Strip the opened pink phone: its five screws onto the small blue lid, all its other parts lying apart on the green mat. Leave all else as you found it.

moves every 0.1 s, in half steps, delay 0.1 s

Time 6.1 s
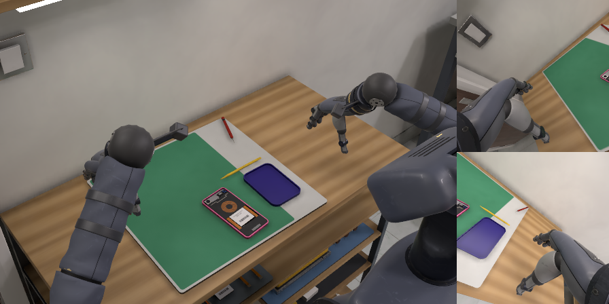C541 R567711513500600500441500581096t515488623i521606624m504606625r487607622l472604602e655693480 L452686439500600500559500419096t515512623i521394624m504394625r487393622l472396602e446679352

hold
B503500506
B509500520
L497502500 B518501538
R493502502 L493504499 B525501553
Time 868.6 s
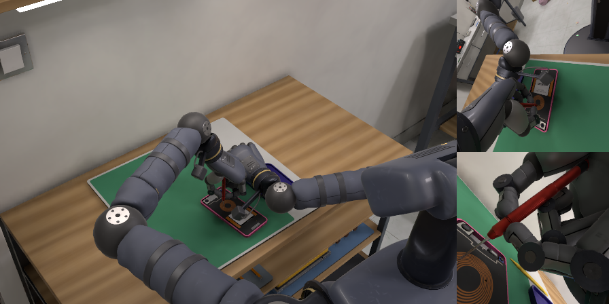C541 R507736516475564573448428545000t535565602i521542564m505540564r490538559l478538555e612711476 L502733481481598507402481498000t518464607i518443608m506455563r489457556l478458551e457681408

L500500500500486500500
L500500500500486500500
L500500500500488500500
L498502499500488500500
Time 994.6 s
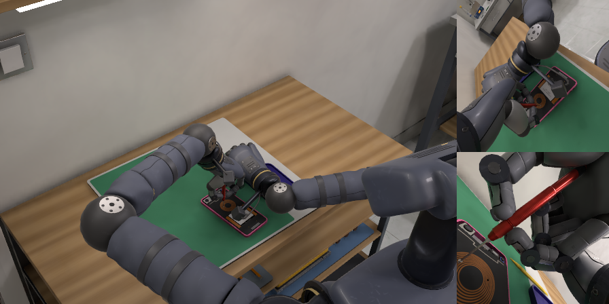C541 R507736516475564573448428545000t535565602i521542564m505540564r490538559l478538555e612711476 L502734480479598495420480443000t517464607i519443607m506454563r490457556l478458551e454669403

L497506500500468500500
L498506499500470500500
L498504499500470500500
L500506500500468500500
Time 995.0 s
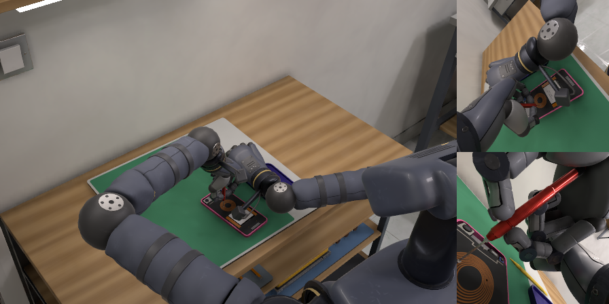C541 R507736516475564573448428545000t535565602i521542564m505540564r490538559l478538555e612711476 L502734480481598490435480426000t517464607i519443608m506454563r490457556l478458551e454666402

L500506500500468500500t502492496e504482501
L498504499499470502500
L498504499499470502500
L500506500500470500500
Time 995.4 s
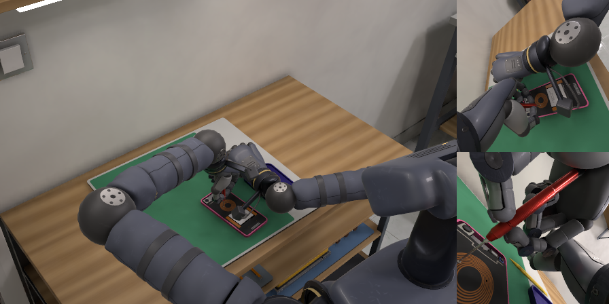C541 R507736516475564573448428545000t535565602i521542564m505540564r490538559l478538555e612711476 L502734480484598486454480413000t518464607i519443608m506455563r490457556l478458551e455663402

L498506499500470500500
L498504499500470500500
L500506500499470502500
L500506500499468502500
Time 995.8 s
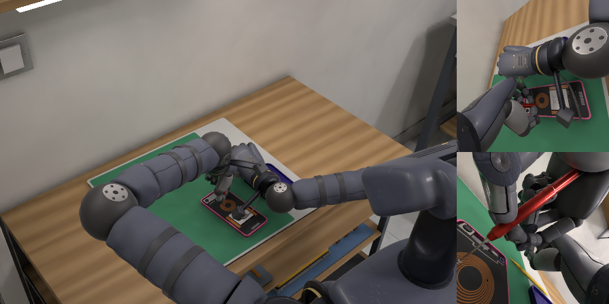C541 R507736516475564573448428545000t535565602i521542564m505540564r490538559l478538555e612711476 L502734480488598483475480405000t518464607i519443608m506455563r490457556l478458551e455661402

L498504499500470500500e509486508
L498504499500476500500
L500506500500484500500
L501504498499492502500
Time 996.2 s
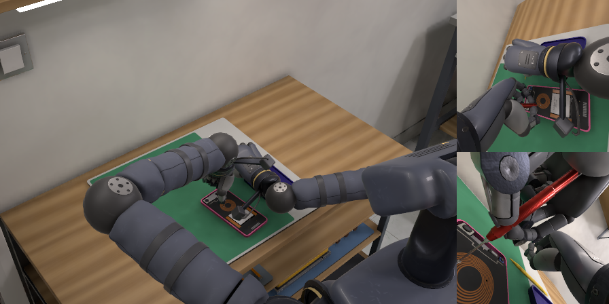C541 R507736516475564573448428545000t535565602i521542564m505540564r490538559l478538555e612711476 L502734480492598480496480402000t518464607i519443608m506455563r490457556l478458551e457658404

hold
L500506500
L500506500500500500500
hold
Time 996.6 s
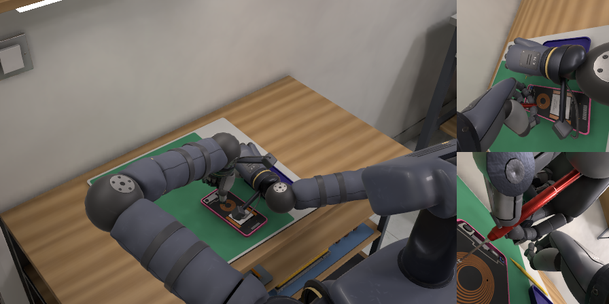C541 R507736516475564573448428545000t535565602i521542564m505540564r490538559l478538555e612711476 L502734480492598480499480402000t518464607i519443608m506455563r490457556l478458551e458658404

hold
hold
L500504500500496500500
L500504500500490500500
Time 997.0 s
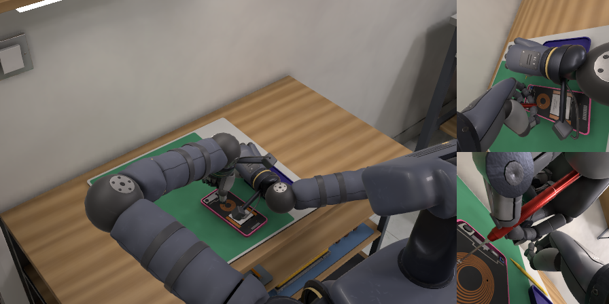C541 R507736516475564573448428545000t535565602i521542564m505540564r490538559l478538555e612711476 L502734480492598480499480402000t518464607i519443608m506455563r490457556l478458551e457658404

L500506500500484500500
L500506500498478499500
L501504498497474500500
L501504498499470502500
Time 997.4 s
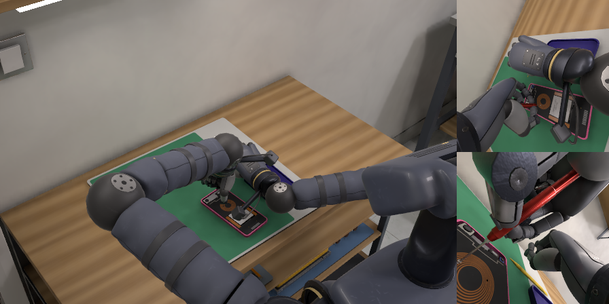C541 R507736516475564573448428545000t535565602i521542564m505540564r490538559l478538555e612711476 L502734480495598479510480402000t518464607i519443608m506455563r490457556l478458551e458658405

L501506498500468500500
L500506497500468500500e512490510
L501504498500470500500
L500506500499468502500
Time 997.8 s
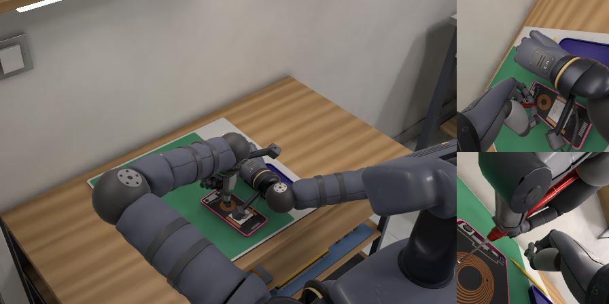C541 R507736516475564573448428545000t535565602i521542564m505540564r490538559l478538555e612711476 L502734479499598479532480407000t518464607i519443608m506455563r490457556l478458551e460656407

L500506500499468502500
L501504498498468499500
L501504498498468499500
L501506498500468500500
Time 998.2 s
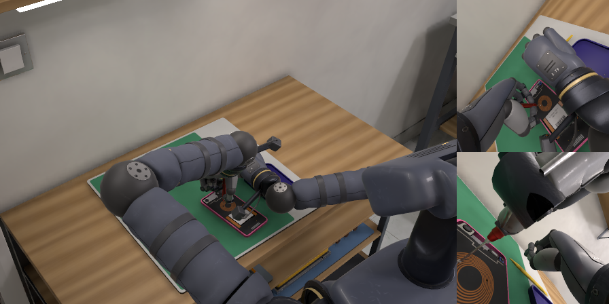C541 R507736516475564573448428545000t535565602i521542564m505540564r490538559l478538555e612711476 L502734479504598479553480417000t518464607i519443608m506455563r490457556l478458551e463656410

L501506498500468500500
L501504498499468502500
L501506498497468500500e518494515
L501506498498468499500
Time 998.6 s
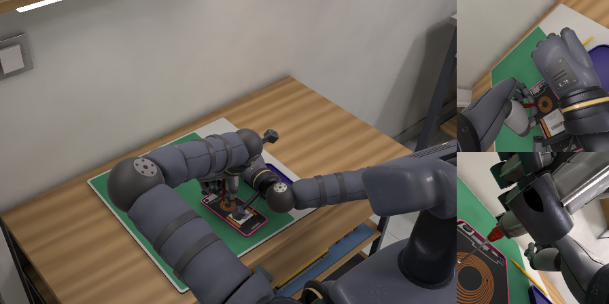C541 R507736516475564573448428545000t535565602i521542564m505540564r490538559l478538555e612711476 L502734479509598481571480432000t518464607i519443608m506455563r490457556l478458551e466656413

L501504498500468500500
L501506498500468500500
L501506498500468500500
L501504498497468500500
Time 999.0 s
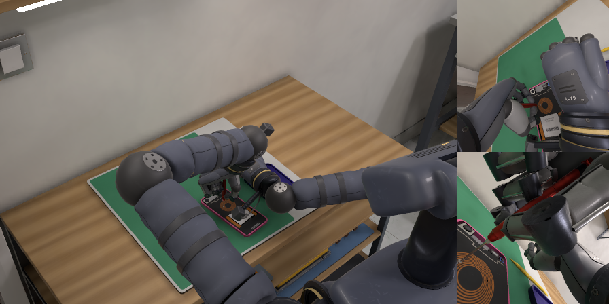C541 R507736516475564573448428545000t535565602i521542564m505540564r490538559l478538555e612711476 L503734479514598484585480451000t518464607i519443608m506455563r490457556l478458551e469655415

L501506498497468500500
L501506498500468500500
L501504498500468500500
L501506498498470499500t500491495i501505498e515500513
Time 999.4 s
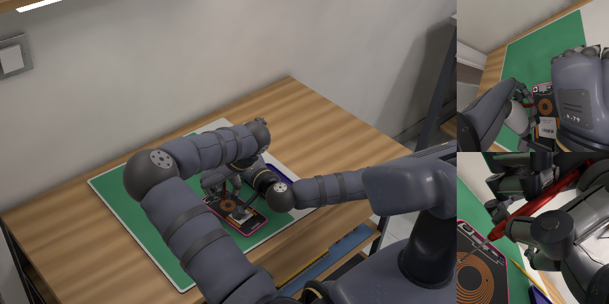C541 R507736516475564573448428545000t535565602i521542564m505540564r490538559l478538555e612711476 L503734479517598487594480472000t518464607i519443608m506455563r490457556l478458551e471656418

L503506500498470499500
L501504498499468502500
L501506498499468502500
L500506500498468499500
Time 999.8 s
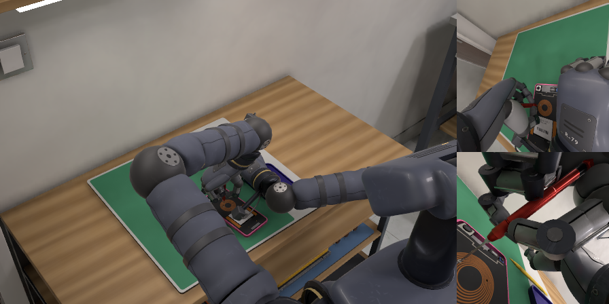C541 R507736516475564573448428545000t535565602i521542564m505540564r490538559l478538555e612711476 L503734479520598491598480495000t518464606i519443608m506455563r490457556l478458551e474656420

L500506500498468499500
L501506498500468500500
L503506500500476500500
L502506501498484499500
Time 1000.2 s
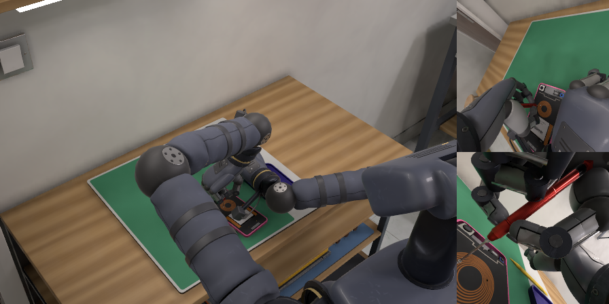C541 R507736516475564573448428545000t535565602i521542564m505540564r490538559l478538555e612711476 L503734479521598496596480518000t518464606i519443608m506455563r490457556l478458551e476657422

L500506500498490499500
hold
hold
hold
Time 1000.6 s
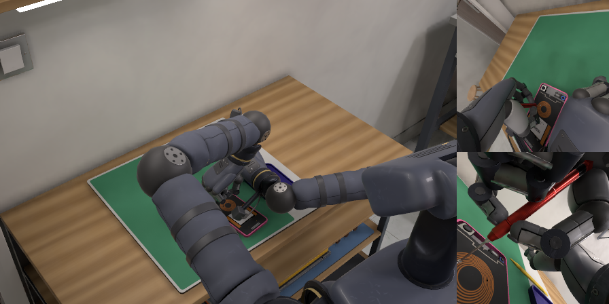C541 R507736516475564573448428545000t535565602i521542564m505540564r490538559l478538555e612711476 L503734479522598498594480526000t518464606i519443608m506455563r490457556l478458551e476658422

hold
hold
L500502500
L500498500500504500500
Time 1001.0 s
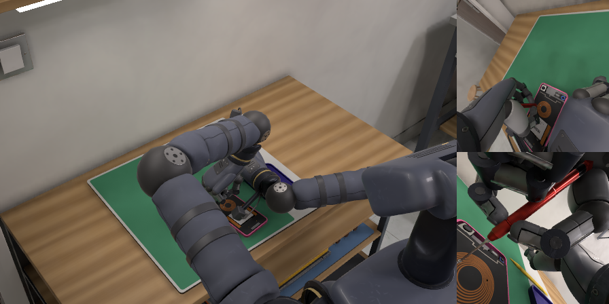C541 R507736516475564573448428545000t535565602i521542564m505540564r490538559l478538555e612711476 L503734479522598498594480526000t518464606i519443608m506455563r490457556l478458551e476658422

L500496500500514500500
L500494500500530500500
L500494500500552500500e489482485
L499494502500572500500
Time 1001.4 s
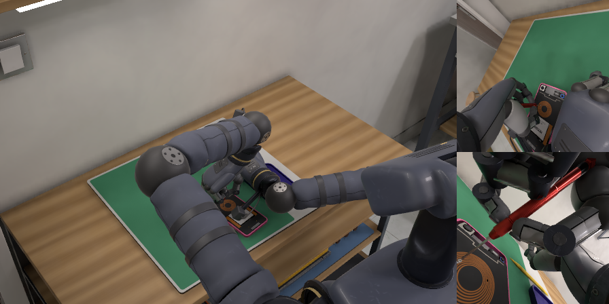C541 R507736516475564573448428545000t535565602i521542564m505540564r490538559l478538555e612711476 L503733479521598495597480515000t518464606i519443608m506455563r490457556l478458551e475657421

L499496502500586500500
L499500502500594500500
L499500502500596500500e462496464
L499500502500598500500
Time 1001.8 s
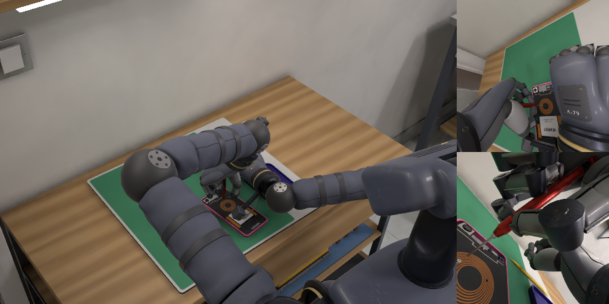C541 R507736516475564573448428545000t535565602i521542564m505540564r490538559l478538555e612711476 L503733479515598483587480456000t518464606i519443608m506455563r490457556l478458551e469655416

L499498502500598500500e461506462
L500500503500598500500
L500500503501598498500e465512463
L502502501501598498500
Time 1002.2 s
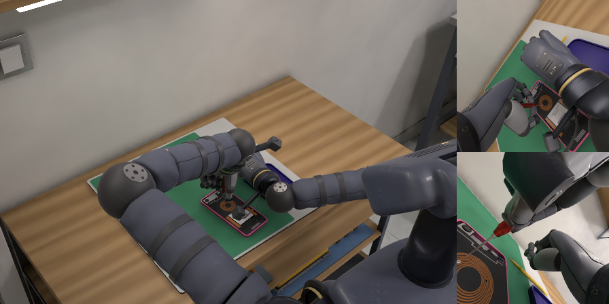C541 R507736516475564573448428545000t535565602i521542564m505540564r490538559l478538555e612711476 L502732479499597478535479409000t518464606i519443608m506455563r490457556l478458551e461656408

L502498501500596500500
L502500501500594500500
L502500501500594500500
L500500500500594500500
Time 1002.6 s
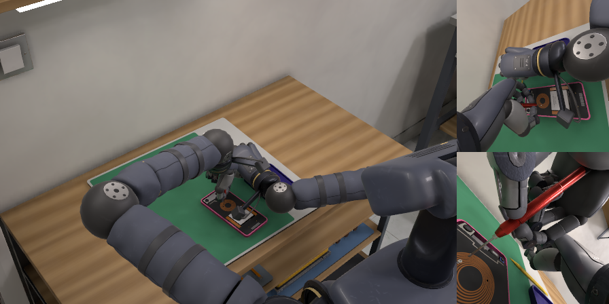C541 R507736516475564573448428545000t535565602i521542564m505540564r490538559l478538555e612711476 L502733480485598483465479409000t518464606i519443608m506455563r490457556l478458551e455662402

L502500501500596500500e500536510
L502502501500598500500
L503502500500590500500
L503502500500576500500
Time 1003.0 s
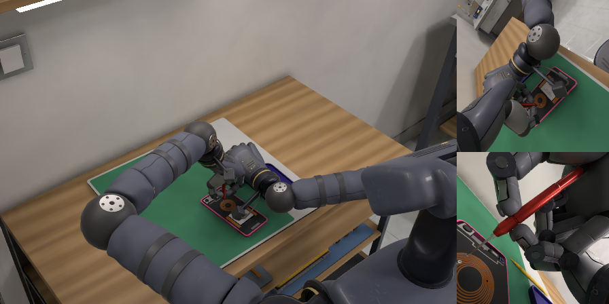C541 R507736516475564573448428545000t535565602i521542564m505540564r490538559l478538555e612711476 L502733481478597497414479454000t518464606i519443608m506455563r490457556l478458551e455670404

L503502500500558500500e515512520
L501502498500540500500
L500502500500520500500
L500502500500504500500
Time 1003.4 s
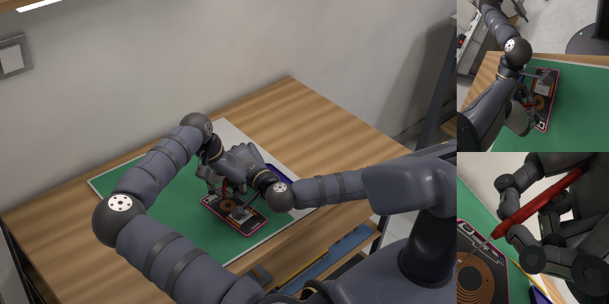C541 R507736516475564573448428545000t535565602i521542564m505540564r490538559l478538555e612711476 L502733481479598507402480496000t518464606i519443608m506455563r490457556l478458551e458674409

L500500500500494500500
L500500500500490500500
L500500500500488500500
L500502500502486501500
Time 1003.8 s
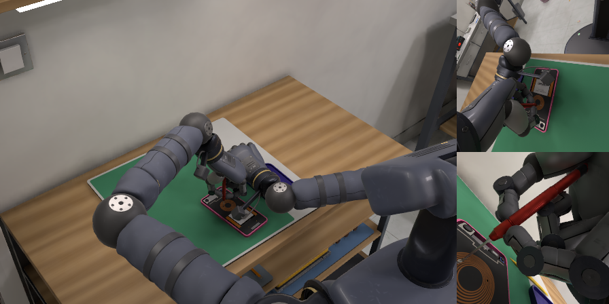C541 R507736516475564573448428545000t535565602i521542564m505540564r490538559l478538555e612711476 L503734481480598506402480495000t518464606i519443608m506455563r490457556l478458551e457674409

L500502500502486501500
L498502499500488500500
L498502499500488500500
L500502500500488500500
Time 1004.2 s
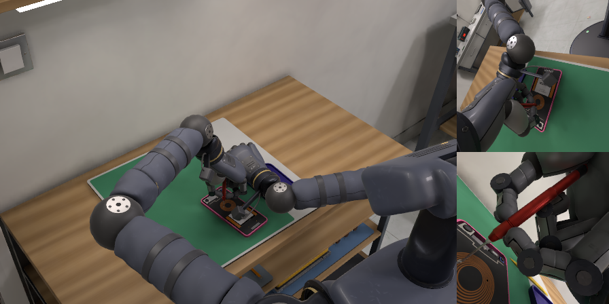C541 R507736516475564573448428545000t535565602i521542564m505540564r490538559l478538555e612711476 L502734481479598505403480485000t518464606i519443608m506455563r490457556l478458551e457674407

hold
hold
hold
hold
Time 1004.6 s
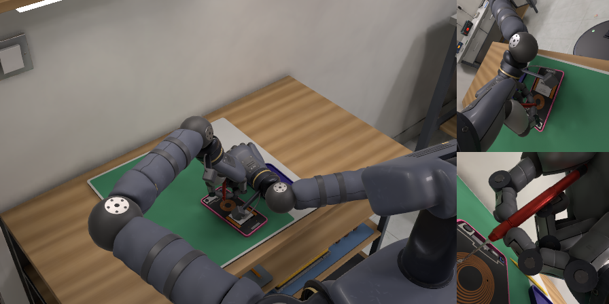C541 R507736516475564573448428545000t535565602i521542564m505540564r490538559l478538555e612711476 L502734481478598504404480480000t518464606i519443608m506455563r490457556l478458551e456674407

hold
hold
L498502499500498500500
L498502499500496500500
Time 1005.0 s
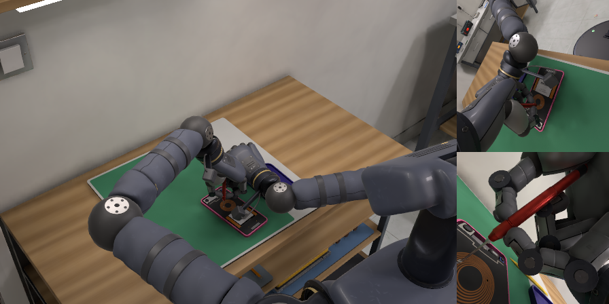C541 R507736516475564573448428545000t535565602i521542564m505540564r490538559l478538555e612711476 L502734481478598504404480480000t518464606i519443608m506455563r490457556l478458551e456674407

L498502499500496500500
L498502499500496500500
hold
hold
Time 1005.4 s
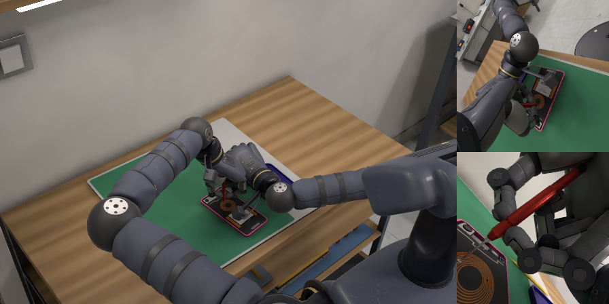C541 R507736516475564573448428545000t535565602i521542564m505540564r490538559l478538555e612711476 L502734481478598503405480477000t518464606i519443608m506455563r490457556l478458551e456674406

hold
L500504500500496500500
L500504500500490500500
L498504499499486502500e498490496
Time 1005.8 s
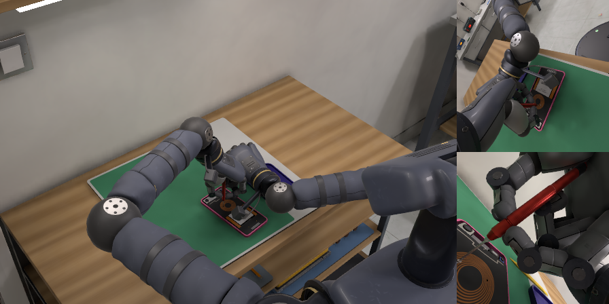C541 R507736516475564573448428545000t535565602i521542564m505540564r490538559l478538555e612711476 L502734481479598503405480476000t518464606i519443608m506455563r490457556l478458551e456673406

L498506499499480502500t502491495i500505498
L499506502500476500500
L497506500500472500500
L497506500500470500500
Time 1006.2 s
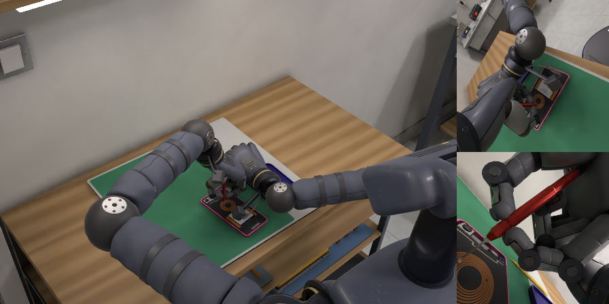C541 R507736516475564573448428545000t535565602i521542564m505540564r490538559l478538555e612711476 L502734481478598500410479463000t518464606i518443608m506455563r490457556l478458551e455672405

L498506499500468500500
L498506499500468500500e498484493
L498506499500470500500
L497506500500470500500
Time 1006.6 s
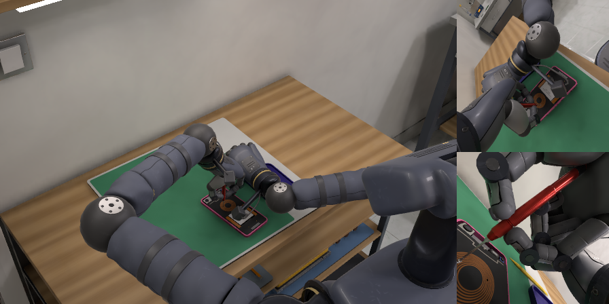C541 R507736516475564573448428545000t535565602i521542564m505540564r490538559l478538555e612711476 L502734481479598495421480443000t519464606i518443608m506455563r490457556l478458551e454669403

L498506499500470500500
L500506500500470500500
L500506500500468500500
L498506499499468502500e504482501
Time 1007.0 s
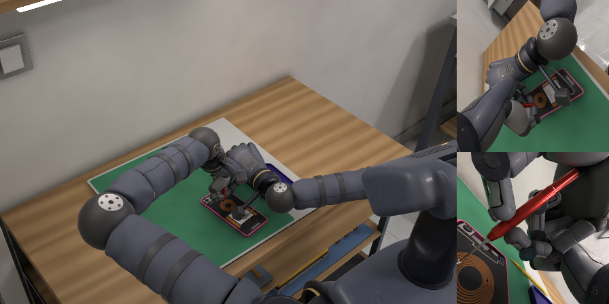C541 R507736516475564573448428545000t535565602i521542564m505540564r490538559l478538555e612711476 L502734480481598491435480426000t519464606i518443608m506455563r490457556l478458551e454666402

L498504499499470502500
L500504500500470500500
L500506500500470500500
L498504499500470500500
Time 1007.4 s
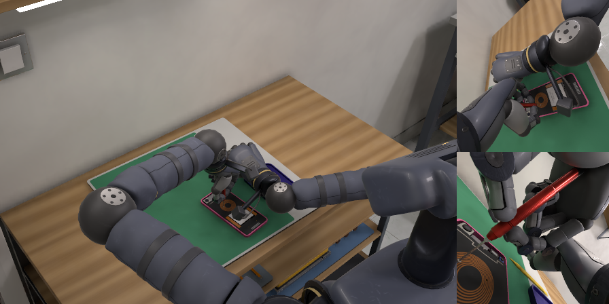C541 R507736516475564573448428545000t535565602i521542564m505540564r490538559l478538555e612711476 L502734480483598486454480414000t519464606i518443608m506455563r490457556l478458551e455663402

L500504500500468500500t500492496
L500506500500468500500e509486508
L498506499500470500500
L498504499500470500500
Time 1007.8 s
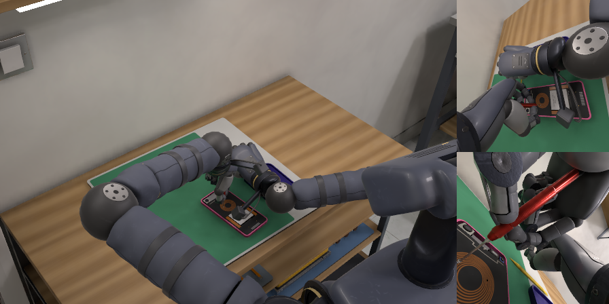C541 R507736516475564573448428545000t535565602i521542564m505540564r490538559l478538555e612711476 L502734480487598483475480405000t518464606i518443608m506455563r490457556l478458551e456661403

L500504500499470502500
L500506500499476502500
L500506500500484500500
L500504500500492500500
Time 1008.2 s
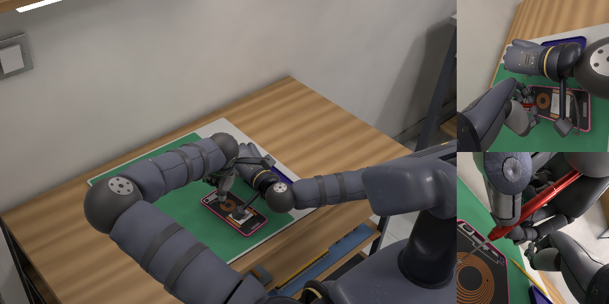C541 R507736516475564573448428545000t535565602i521542564m505540564r490538559l478538555e612711476 L502734480491598480495480402000t518464606i518443608m506455563r490457556l478458551e457659404

hold
hold
hold
hold
